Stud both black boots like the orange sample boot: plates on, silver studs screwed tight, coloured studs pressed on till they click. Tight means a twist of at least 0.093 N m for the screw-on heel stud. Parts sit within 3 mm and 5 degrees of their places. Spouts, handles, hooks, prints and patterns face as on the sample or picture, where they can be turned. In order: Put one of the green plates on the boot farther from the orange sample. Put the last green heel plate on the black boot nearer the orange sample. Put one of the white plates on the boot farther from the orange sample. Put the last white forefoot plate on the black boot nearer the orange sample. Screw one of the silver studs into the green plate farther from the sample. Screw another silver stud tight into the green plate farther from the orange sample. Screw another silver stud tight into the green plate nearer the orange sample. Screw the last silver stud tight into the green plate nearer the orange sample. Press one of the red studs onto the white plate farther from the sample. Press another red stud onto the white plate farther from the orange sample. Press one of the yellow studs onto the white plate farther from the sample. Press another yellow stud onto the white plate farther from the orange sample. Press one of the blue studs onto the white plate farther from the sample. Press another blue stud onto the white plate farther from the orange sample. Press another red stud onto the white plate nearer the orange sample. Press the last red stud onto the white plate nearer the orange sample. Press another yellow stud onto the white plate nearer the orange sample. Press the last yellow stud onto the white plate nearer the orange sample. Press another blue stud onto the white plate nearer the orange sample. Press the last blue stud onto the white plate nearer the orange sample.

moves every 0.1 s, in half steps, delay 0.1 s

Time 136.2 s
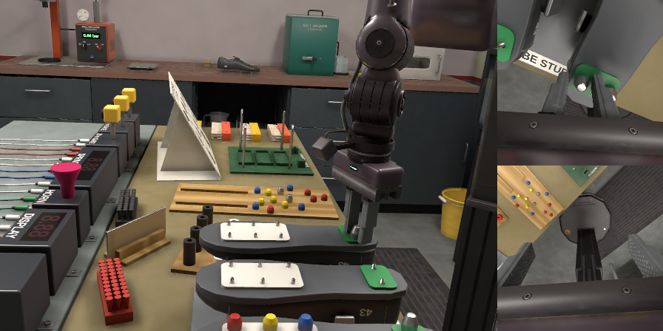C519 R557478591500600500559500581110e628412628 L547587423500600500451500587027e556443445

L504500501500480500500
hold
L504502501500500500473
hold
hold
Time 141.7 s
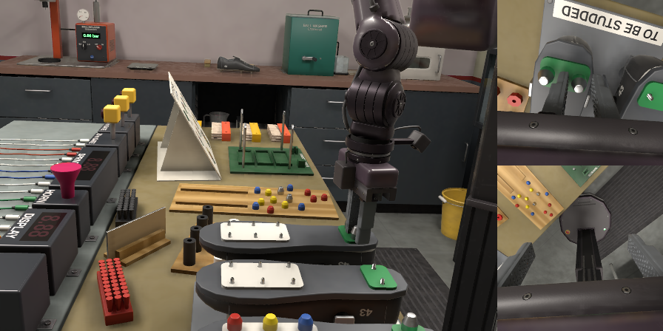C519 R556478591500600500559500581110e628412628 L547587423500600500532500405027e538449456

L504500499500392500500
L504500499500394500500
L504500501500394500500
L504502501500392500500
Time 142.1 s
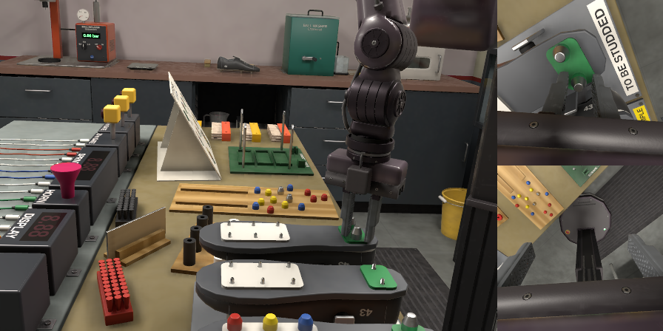C519 R557478591500600500559500581110e628412628 L547586423500600500591500459027e542447453

L504502501500392500500
L504500501500392500500
L506500500500392500500
L506502500500392500500
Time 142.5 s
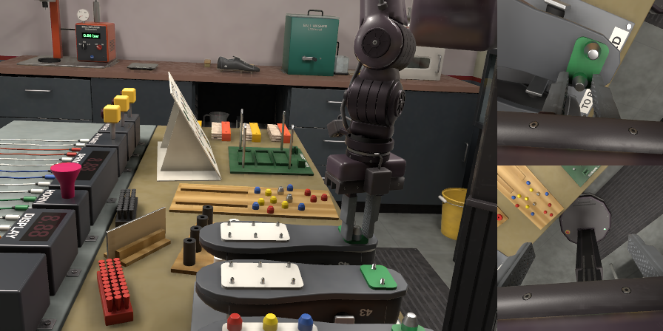C519 R556478591500600500559500581110e628412628 L546586424500600500591500541027e546445451

L504502501500392500500e513502489
L504502501500392500500
L504500501500392500500
L504500501500392500500
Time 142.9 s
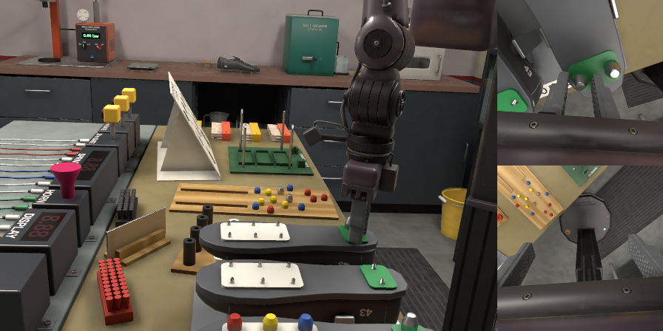C519 R557478591500600500559500581110e628412628 L547587424500600500531500595027e551444448

L504500499500392500500
L504502499500394500500
L504502499500400500500
L504502501500438500500
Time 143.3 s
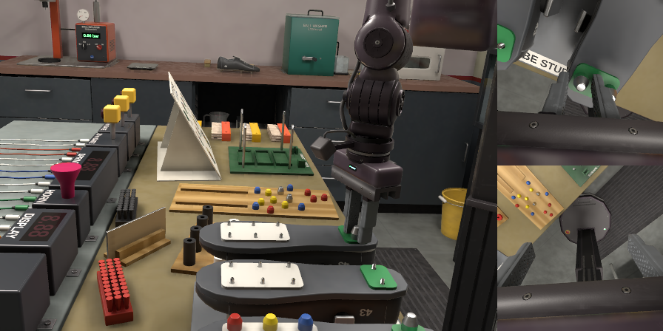C519 R557478591500600500559500581110e628412628 L547587424500600500451500587027e556443445

L504500501499480502500
hold
L504502501500502500473
hold
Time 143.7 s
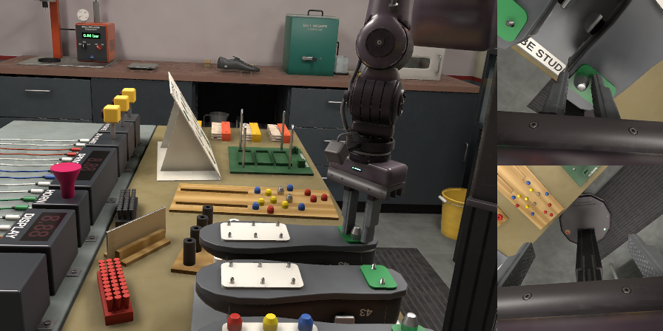C519 R556478591500600500559500581110e628412628 L547586424500600500436500577027e558443444

hold
hold
hold
hold
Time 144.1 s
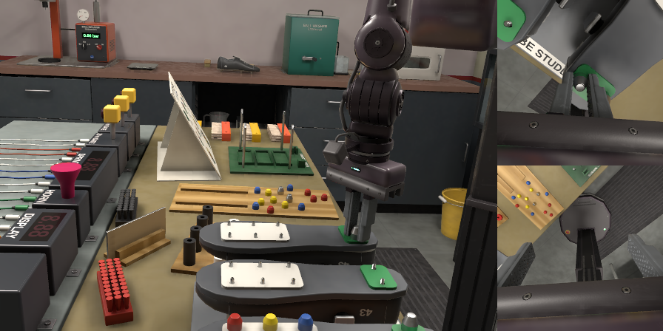C519 R556478591500600500559500581110e628412628 L546587424500600500436500577016e558443444

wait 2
L505500497500546500500
L505500497500592500500
L504500499500606500500
L504500499500610500500
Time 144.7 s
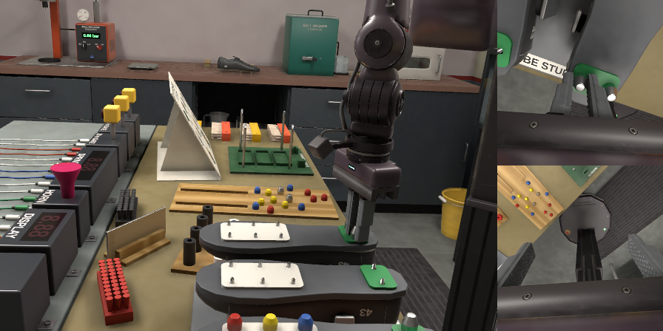C519 R556478591500600500559500581110e628412628 L546587424500600500476500597016e556443446

L504500499500610500500
L504500499500608500500
L506500500500608500500
L506500500500604500500
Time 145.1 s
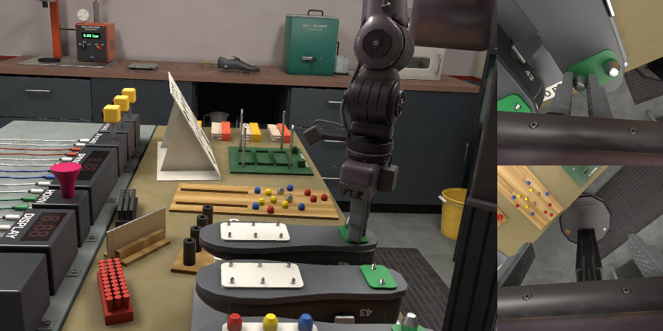C519 R556478591500600500559500581110e628412628 L546587424500600500556500583016e551444448

L506500500500576500500
L506500502500550500500
L506500502500538500500
L506500502500536500500
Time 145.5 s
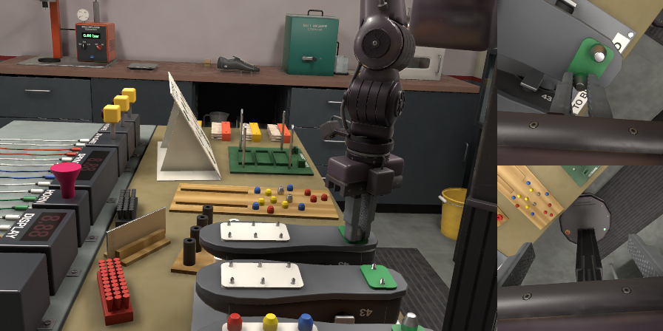C519 R556478591500600500559500581110e628412628 L546587423500600500591500542016e547445450

L506500502500536500500
L506500502500540500500
L506500502500566500500e481512509
L506500502500594500500
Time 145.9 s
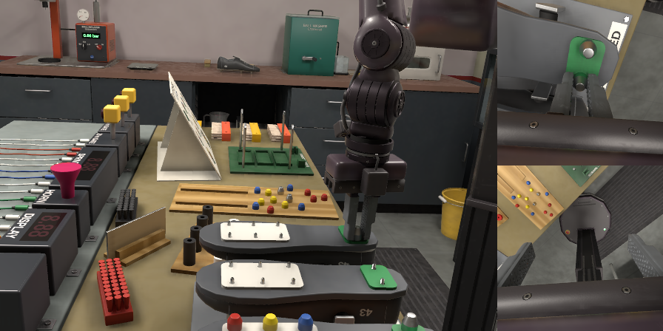C519 R556478591500600500559500581110e628412628 L546587423500600500599500511016e546445451

L506500502500606500500
L508500502500604500500
L508500500500578500500
L508500500500550500500
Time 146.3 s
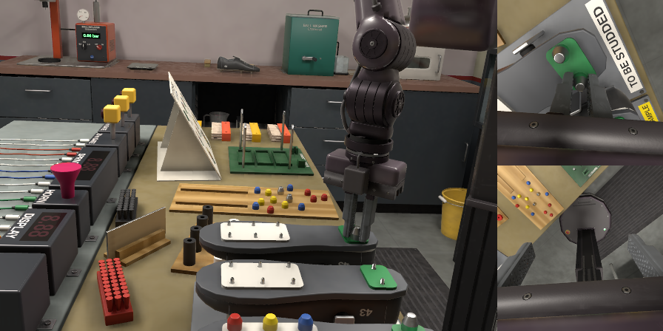C519 R556478591500600500559500581110e628412628 L546587423500600500579500439016e541447454

L508500500500538500500
L508500500500534500500
L508500500500534500500
L508500500500540500500
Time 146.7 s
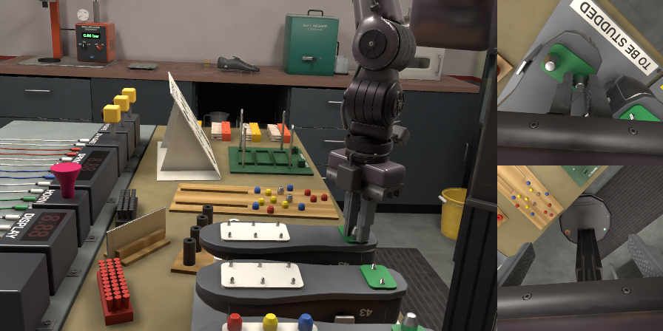C519 R556478591500600500559500581110e628412628 L546587424500600500558500418016e540448455

L508500500500566500500
L508500500500590500500
L508500500500576500500
L508500500500550500500
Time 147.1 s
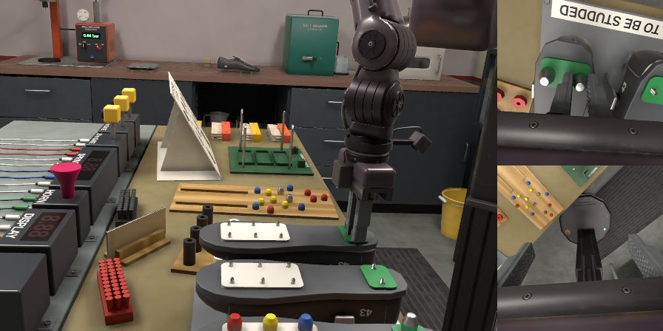C519 R556478591500600500559500581110e628412628 L546587424500600500508500400016e538449456

L508500500500538500500
L508500500500536500500
L508500500500534500500
L509500498501540498500
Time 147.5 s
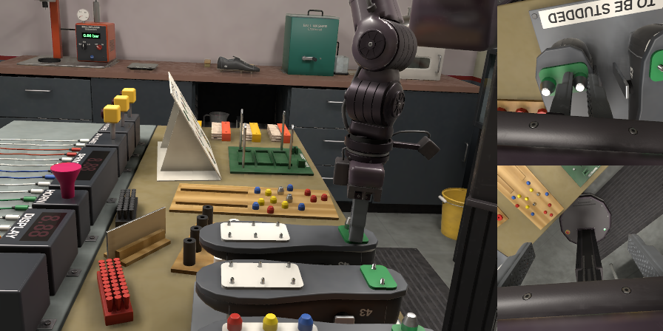C519 R556478591500600500559500581110e628412628 L546587424499600500478500402016e537450457

L509500498501566498500
L509500498500588500500
L509500498500574500500
L509500498500550500500
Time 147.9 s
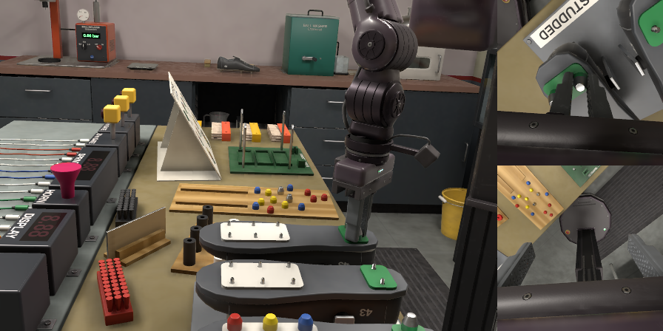C519 R556478591500600500559500581110e628412628 L546587424499600500432500427016e535451459

L509500498500540500500
L509500498500536500500
L509500498498534499500
L507500498498540499500
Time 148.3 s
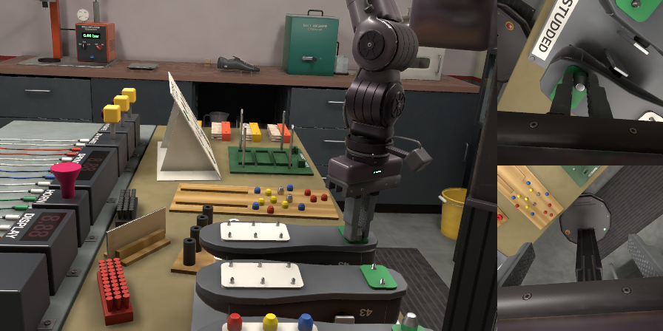C519 R556478591500600500559500581110e628412628 L546587424499600500413500451016e534453460

L507500498498566499500e486512513
L507500498498588499500
L507500498498576499500
L507500498498550499500
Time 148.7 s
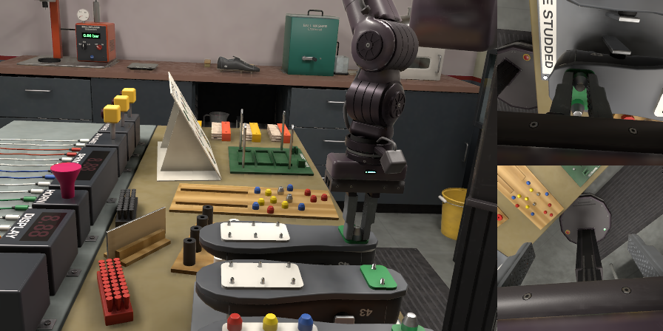C519 R556478591500600500559500581110e628413628 L546587424500600500400500501016e531455462

L507500498500538500500
L507500498500536500500
L507500498498536499500
L507500498498532499500
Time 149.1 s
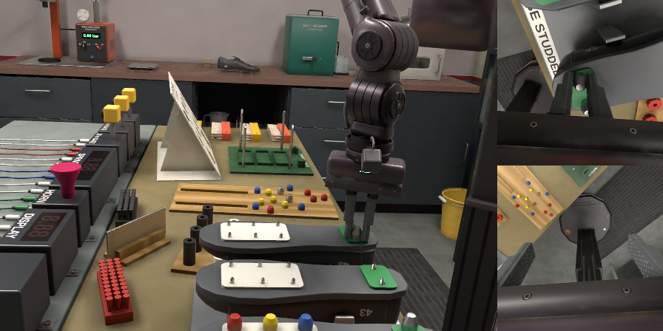C519 R556478591500600500559500581110e628413628 L546587424500600501405499532016e530456463

L507500498500520500500
hold
hold
L507500498498498499511
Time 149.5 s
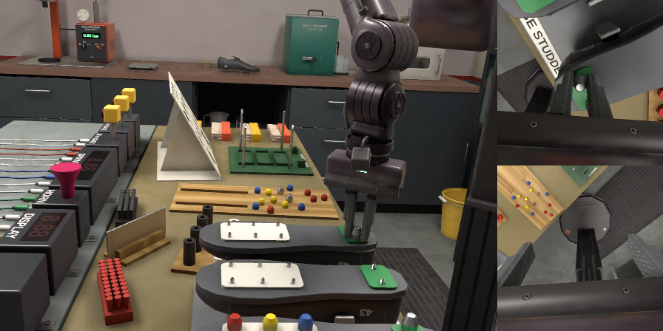C519 R556478591500600500559500581110e628413628 L546587424500600501410499544016e529456463

hold
L507500498500500500500
hold
hold
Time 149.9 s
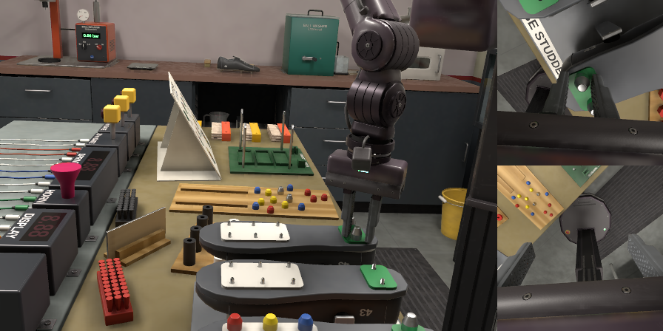C519 R556478591500600500559500581110e628413628 L547587423500600500410500544027e529456463

hold
L501500502500492500500
L501500502500456500500
L504500501500420500500
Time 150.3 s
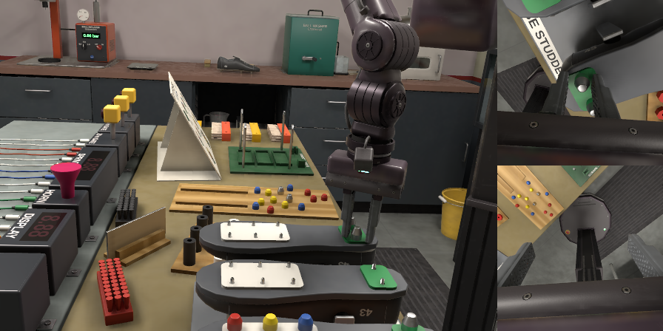C519 R556478591500600500559500581110e628413628 L547587423500600500407500537027e530456463

L506500500500404500500
L504502501500400500500
L504502499500400500500
L504500501500400500500
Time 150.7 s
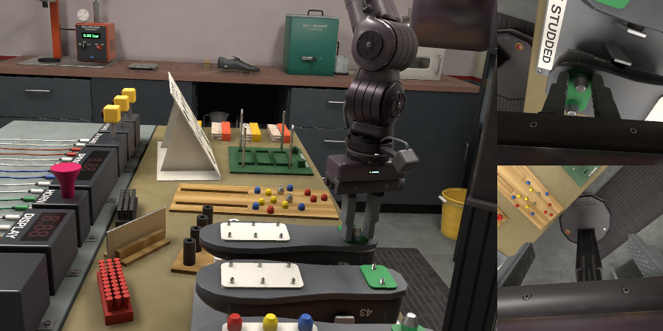C519 R557478591500600500559500581110e628413628 L546587424500600500406500465027e532453461

L504500501500400500500e508494492
L504500499500402500500
L504500501499402502500
L504500501499400502500
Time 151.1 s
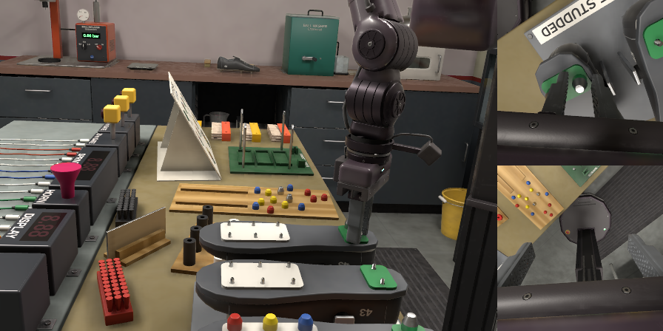C519 R556478591500600500559500581110e628412628 L546587423500600500457500410027e535451459

L504500501500400500500
L506500500500400500500
L504500499500402500500
L504502501500402500500
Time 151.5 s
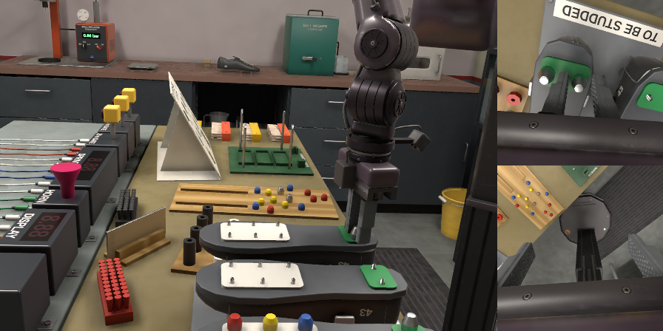C519 R557478591500600500559500581110e628412628 L547586423500600500532500405027e538449456

L504502501500402500500
L504500501500402500500
L504500499500400500500
L504500499500400500500
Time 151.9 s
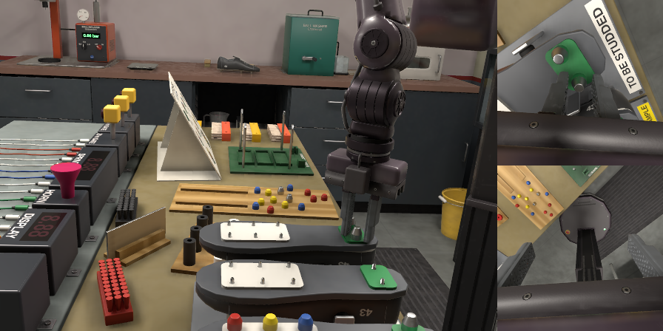C519 R556478591500600500559500581110e628412628 L547586424500600500589500454027e542447454

L504502501500400500500
L504502501500400500500
L504500501500402500500
L504500501500402500500e511502490
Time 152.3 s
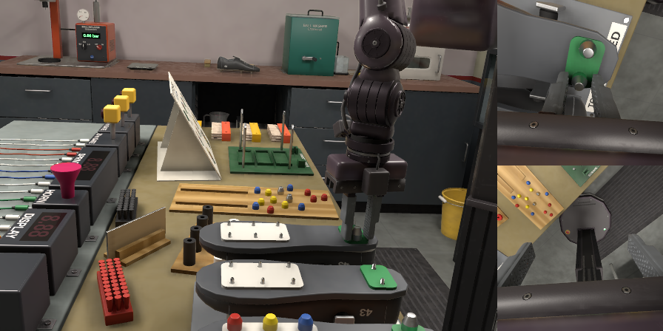C519 R557478591500600500559500581110e628412628 L546587424500600500596500529027e546445451

L506502500500402500500
L506502502500408500500
L504502499500442500500
hold
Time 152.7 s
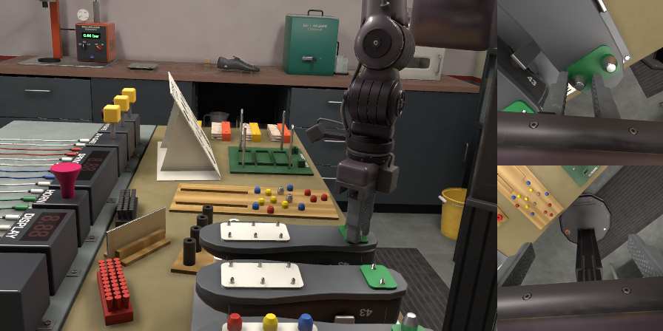C519 R557478591500600500559500581110e628412628 L547587424500600500554500584027e549444449

hold
L504500501500502500473
hold
hold
hold
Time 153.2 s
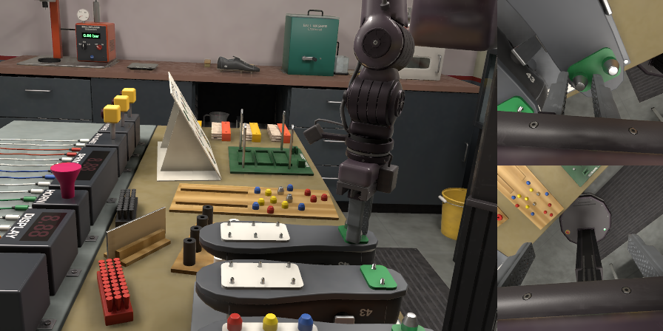C519 R556478591500600500559500581110e628412628 L546586424500600500552500585027e550444449

hold
hold
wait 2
L506502500500546500500
L506502500500592500500
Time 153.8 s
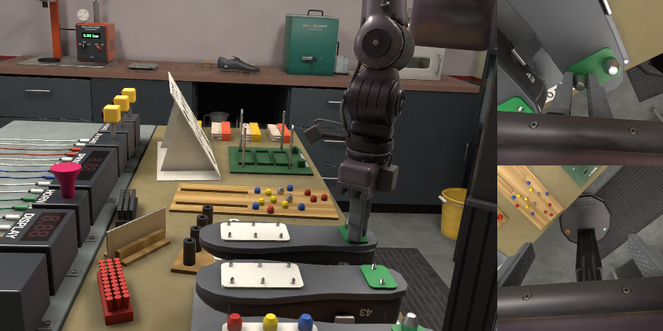C519 R556478591500600500559500581110e628412628 L546586424500600500552500585016e550444449

L506502502500600500500
L506502502500590500500
L504500501500468500500
hold
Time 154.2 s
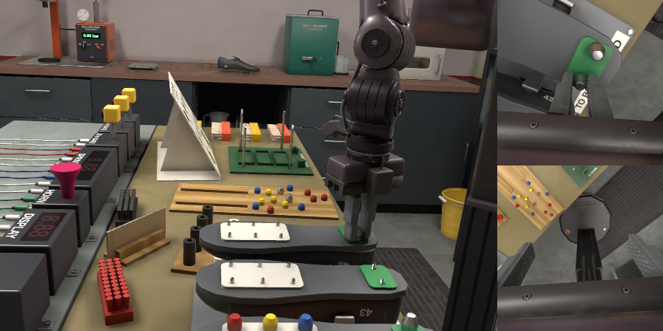C519 R556478591500600500559500581110e628412628 L546586423500600500594500534017e546445451

hold
hold
hold
L504500499500528500500
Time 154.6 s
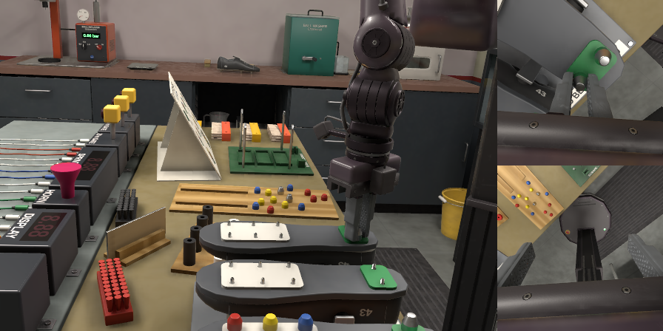C519 R557477591500600500559500581110e628412628 L546586424500600500580500560016e548445450

L504500499500552500500
L504500501499542502500
hold
hold
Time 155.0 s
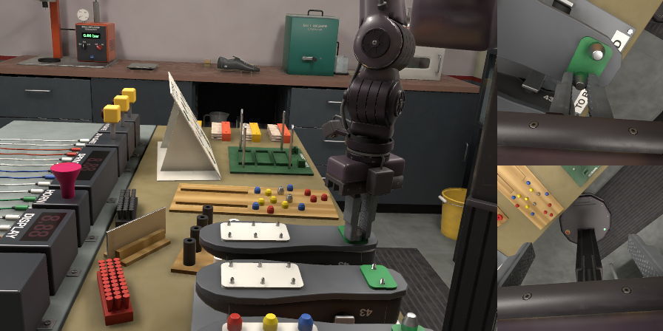C519 R556478591500600500559500581110e628412628 L546586423500600500592500539017e547445451

hold
hold
hold
L503500503
hold
hold
L503498503500502500511
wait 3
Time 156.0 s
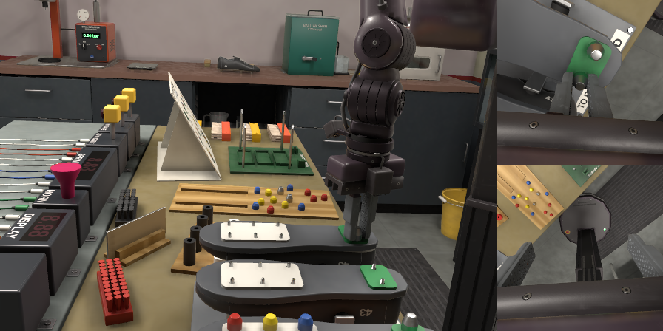C519 R556478591500600500559500581110e628412628 L546586423500600500593500538016e547445451

hold
hold
L504496499
L504484499
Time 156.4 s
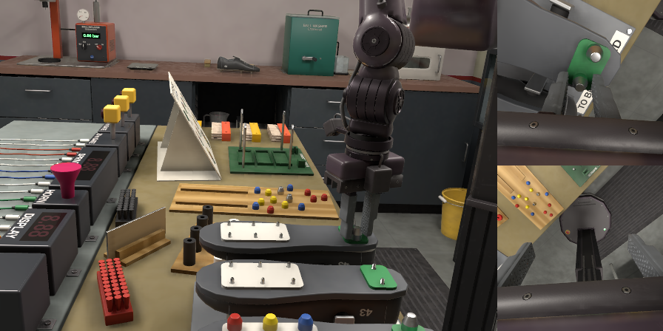C519 R557478591500600500559500581110e628412628 L546586424500600500593500537027e547445451

L506466502500498500500
L504448507500492500500
L501442527500486500500
L498446555500482500500
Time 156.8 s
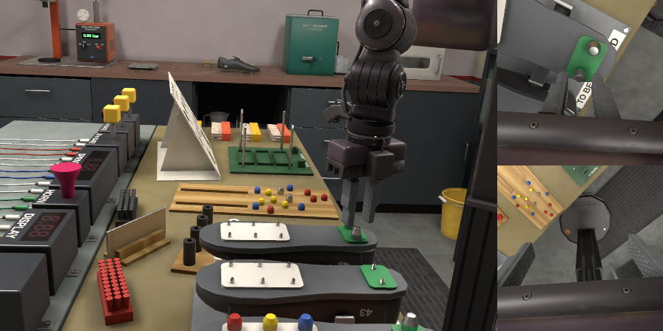C519 R556478591500600500559500581110e628412628 L546579424500600500592500540027e548438454

L496462580500480500500
L491488597502478501500
L489510605502478501500e494496509
L490522603500480500500
